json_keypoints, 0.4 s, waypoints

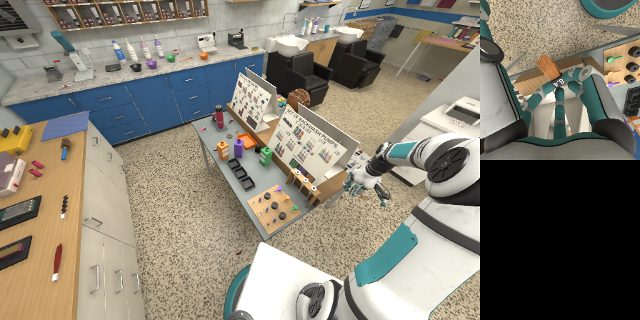R 577 -100 236, 0 0 -100, 31 95 0, 93, tips 0 -119 127, 17 -3 144, 13 18 147, -14 18 146, -18 -3 144. Base. Head 25 50. Camera 9 224 903, 58 27 -77, 42 -91 0
{"arm": {"points": [577.5, -99.9, 355.7, 560.0, -153.6, 235.6, 595.0, -46.0, 235.7], "thumb": [0.0, -118.6, 127.1], "index": [16.9, -3.1, 144.3], "middle": [13.4, 18.1, 146.8], "ring": [-13.6, 18.1, 146.3], "little": [-17.8, -3.3, 144.0]}, "base": [0.0, 0.0, 0.000], "head": [0.438, 0.873]}

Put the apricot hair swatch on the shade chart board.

{"arm": {"points": [580.3, -102.4, 354.0, 562.4, -155.7, 233.8, 597.4, -48.1, 234.1], "thumb": [0.0, -118.6, 127.4], "index": [3.2, -2.7, 136.7], "middle": [13.4, 17.9, 146.8], "ring": [-13.5, 17.8, 146.2], "little": [-4.1, -2.2, 136.5]}, "base": [64.5, -77.7, 0.000], "head": [0.437, 0.873]}
